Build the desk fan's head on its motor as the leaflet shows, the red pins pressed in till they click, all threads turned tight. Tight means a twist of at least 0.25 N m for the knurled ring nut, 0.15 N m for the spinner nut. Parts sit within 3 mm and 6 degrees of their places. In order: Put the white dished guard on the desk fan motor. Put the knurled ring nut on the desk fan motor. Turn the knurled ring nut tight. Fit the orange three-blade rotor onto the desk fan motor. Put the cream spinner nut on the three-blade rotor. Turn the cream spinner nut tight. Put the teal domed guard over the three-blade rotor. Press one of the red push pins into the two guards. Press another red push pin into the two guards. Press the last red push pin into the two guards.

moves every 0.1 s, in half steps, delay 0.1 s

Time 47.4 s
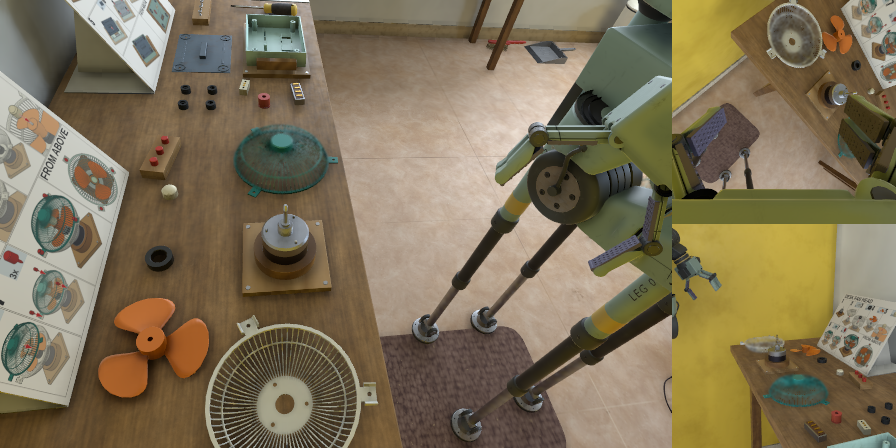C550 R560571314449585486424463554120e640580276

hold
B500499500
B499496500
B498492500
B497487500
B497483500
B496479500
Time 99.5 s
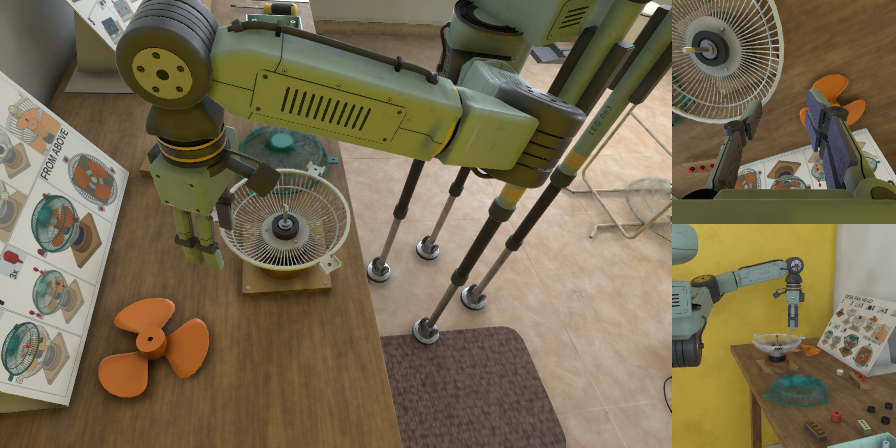C550 R469605324500600501481501402050e553566341

R439536443498460500500
R441542443498462502500
R441548443498462502500
R454550454496470500500
R468546470496480500500
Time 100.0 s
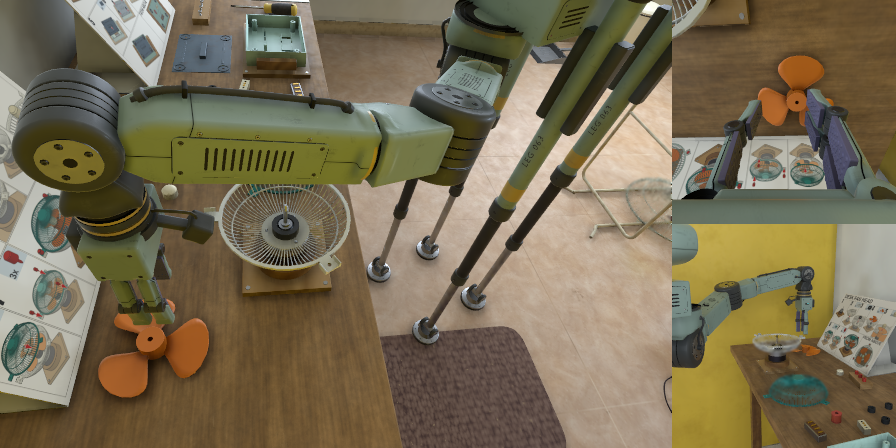C550 R454615309500600502517502401050e532572346

R483528485498488500500
R496512494
hold
hold
R498516498
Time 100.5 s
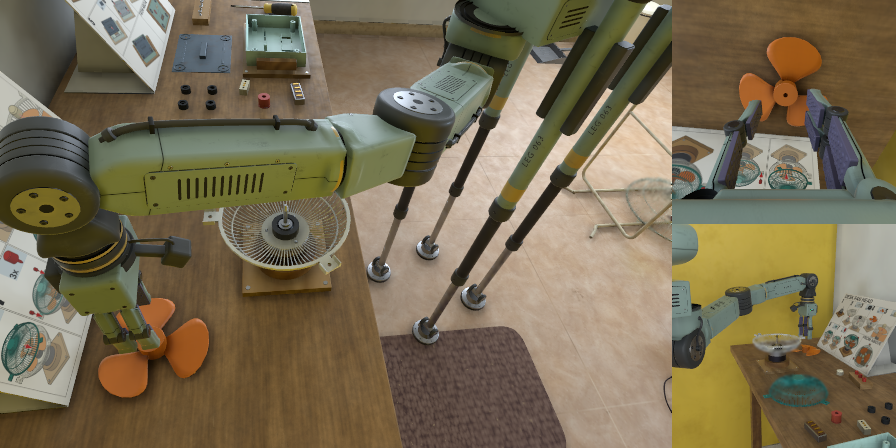C550 R451621306501600501524500403050e529575347

R500532498
R500544498e512514491
R500548498
R500544500
R500532500
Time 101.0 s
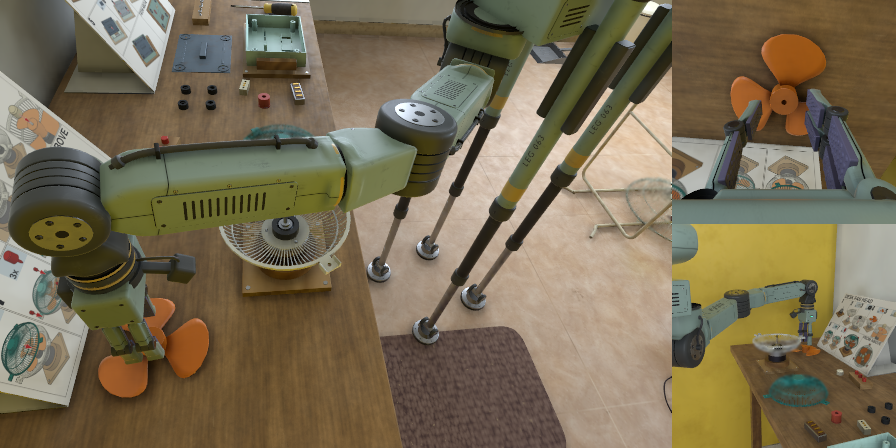C550 R451631306501600500524500403050e531579345

R500516500
hold
hold
hold
hold
R500498500500500500481
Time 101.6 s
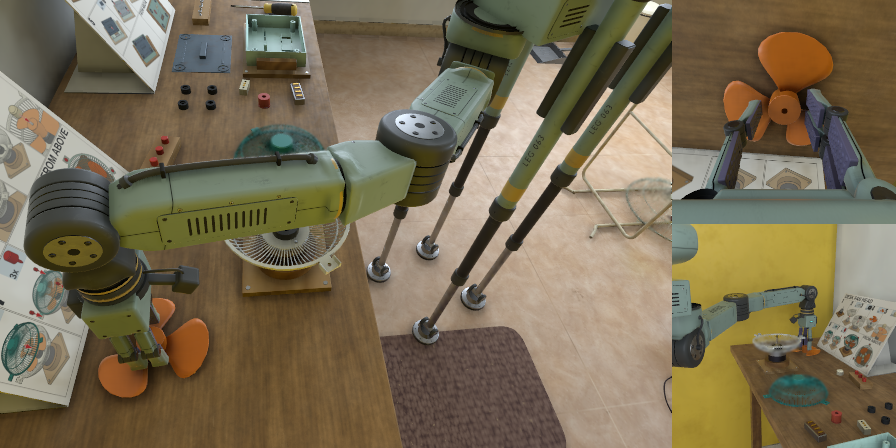C550 R451634306500600500524500403050e531580345

hold
R500500500
hold
hold
hold
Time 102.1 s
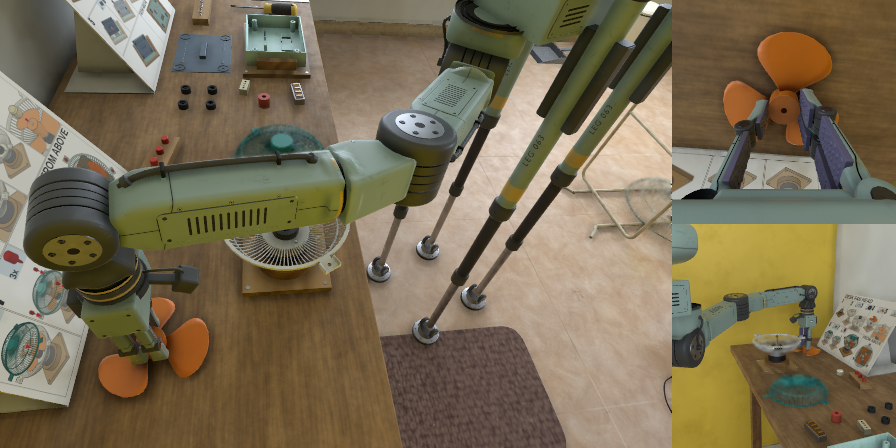C550 R451634306500600500524500403034e531580345

R500498500500500500495
R500478500
R502454500500502500500
R506428506500506500500
R513414513500508500500e510452507
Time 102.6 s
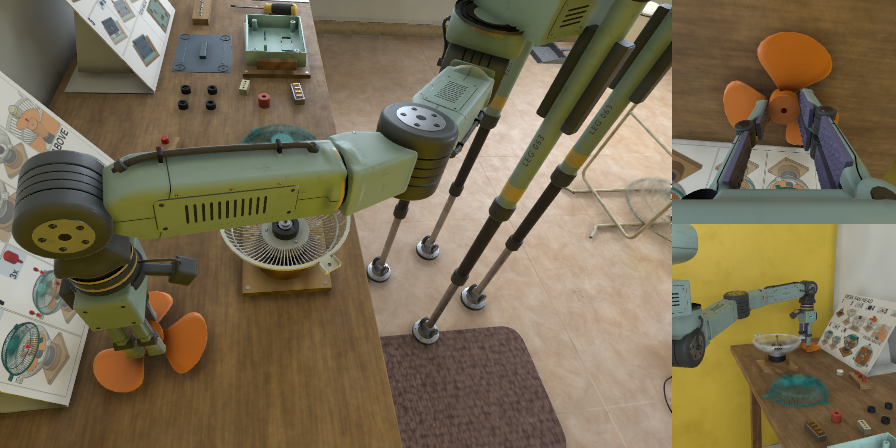C550 R451624306500600500522500402034e531576346

R521410521500510500500
R532410530500512500500
R542420540502512500500
R551428547502514500500
R557440555502514500500e569462488
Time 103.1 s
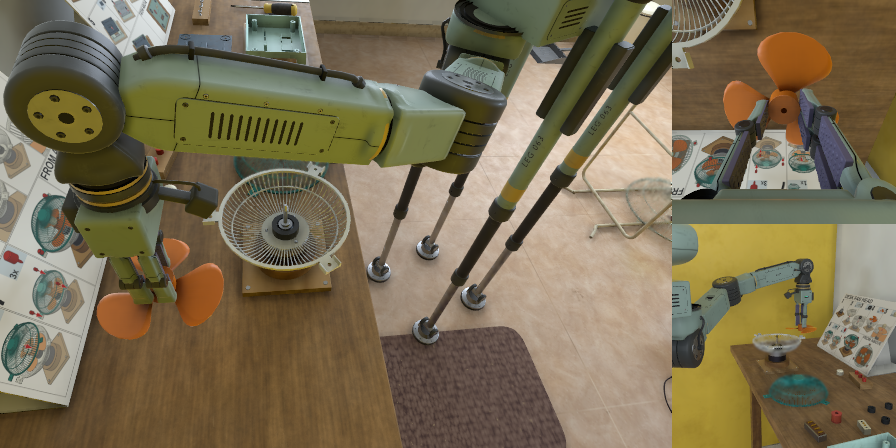C550 R459603314500600500512500401034e540566345

R563450561502514498500e576462492
R565462563502514498500
R568472567502512500500
R570484568502512500500e576492492
R574494570502512498500e576492496
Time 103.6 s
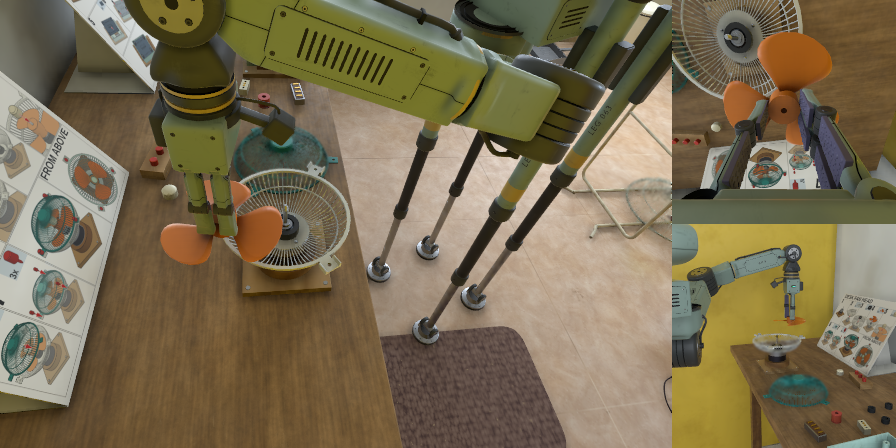C550 R477592331499600499499499400034e561558342

R570506568504512498500e572496498
R561518561504510498500
R544530542502508500500
R523534523502504500500
R509524510
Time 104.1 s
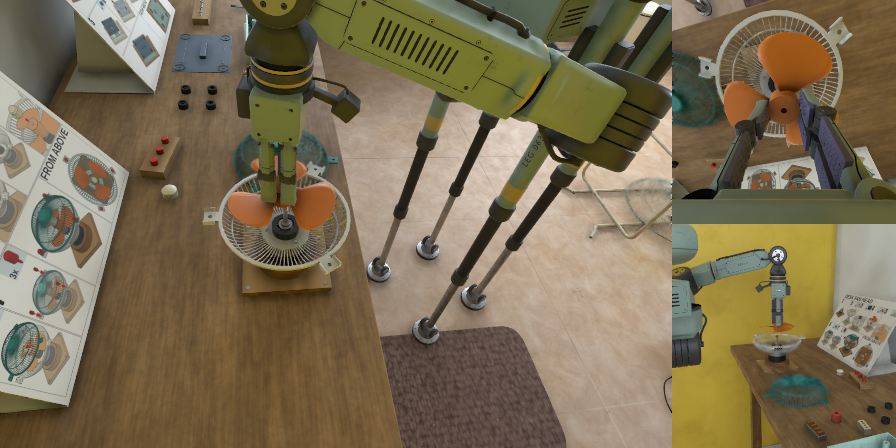C550 R493597347500600500490500401034e580559341

R502508504
hold
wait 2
R498502498
R498504498
R498506500
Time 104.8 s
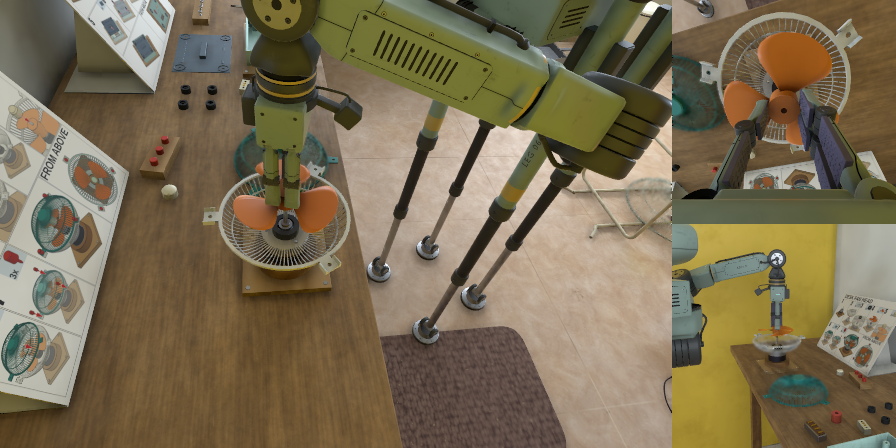C550 R493598347500600500490500401034e580560341

R500510500
R500516500
R500522500
R500524500
R500532500e506510498
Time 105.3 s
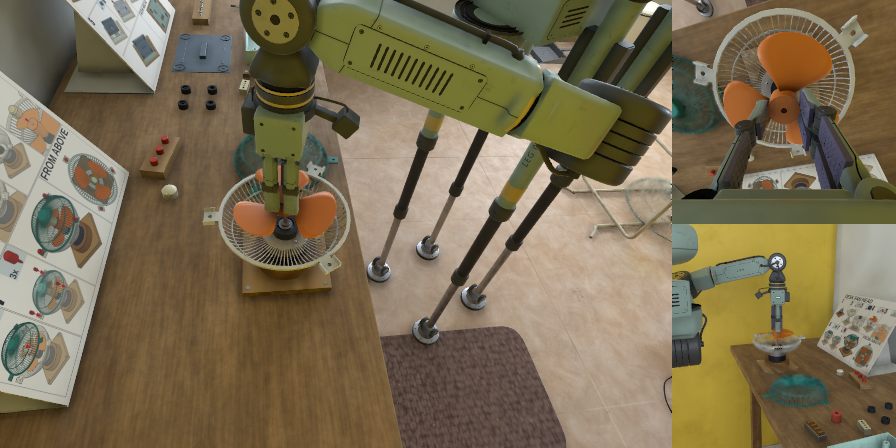C550 R493602347500600500490500401034e580563340

R500536500
R500530500
R500520500
R500510500
hold
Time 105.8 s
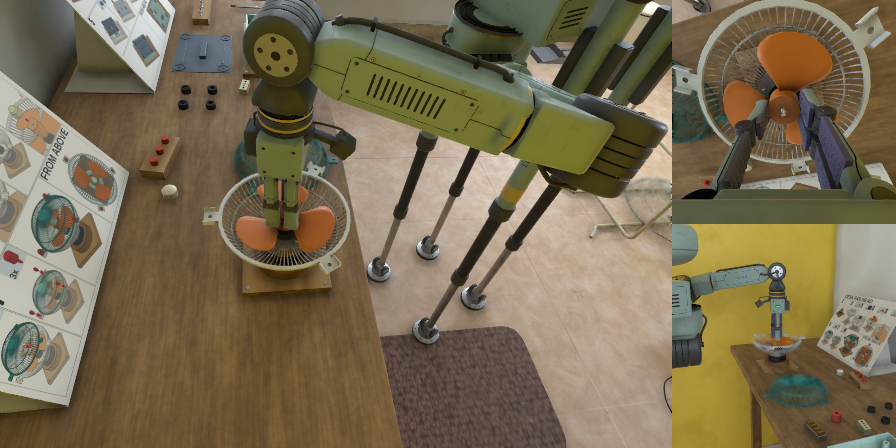C550 R493609347500600500490500401034e581565339

hold
R500504500500502500512
hold
hold
hold
